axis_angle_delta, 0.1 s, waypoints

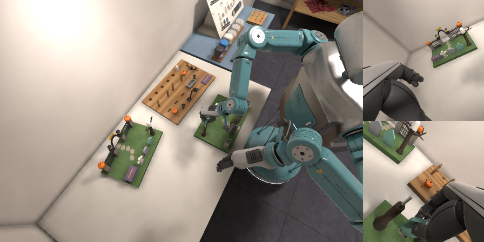R 583 -31 85, 0 1 -100, 82 -57 0, 4, tips 15 35 124, 21 55 125, 4 55 125. L 548 257 323, 0 0 -100, -100 0 0, 96, tips 15 12 123, 21 -106 124, 4 -106 125. Base. Camera 729 392 941, -2 -45 -89, -100 9 -2

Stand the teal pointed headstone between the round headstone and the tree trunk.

right position: -0.1 -0.1 -0.8; rotation: 0.44 -0.09 0.89 2.2; gripper: 0.0; thumb: 0.1 1.1 -0.4; index: 0.0 -0.7 -0.3; middle: 0.0 -0.4 -0.2
left position: 0.0 0.0 0.0
base: 0.0 0.0 0.0
